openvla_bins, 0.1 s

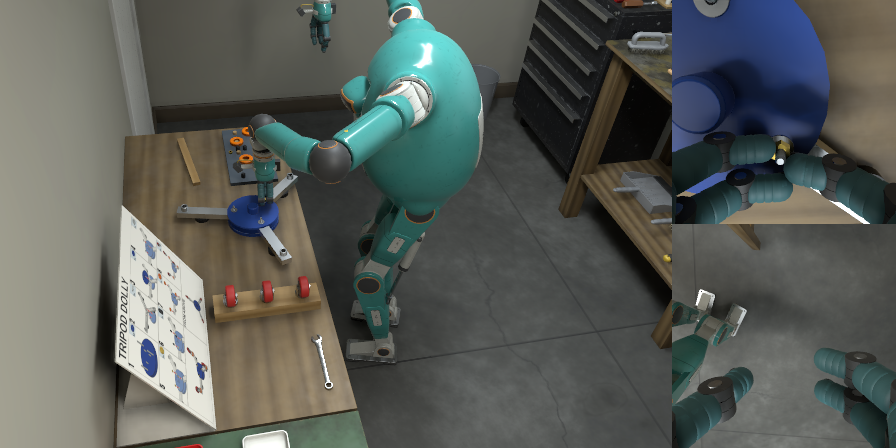R -51 -599 2163, -5 75 66, -35 -63 69, 40, tips 0 -29 145, 12 28 146, -12 28 146. L -194 -69 1811, -4 75 66, -9 -66 74, 0, tips 0 9 130, 12 -13 131, -12 -2 128. Base. Camera 1187, 5 -75 -66

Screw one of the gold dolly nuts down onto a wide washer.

128 128 128 128 128 128 80 128 128 128 128 128 128 128 128 128 128 128 127 128 124 125 0 128 130 130 128 125 129 128 128 128 128 128 128
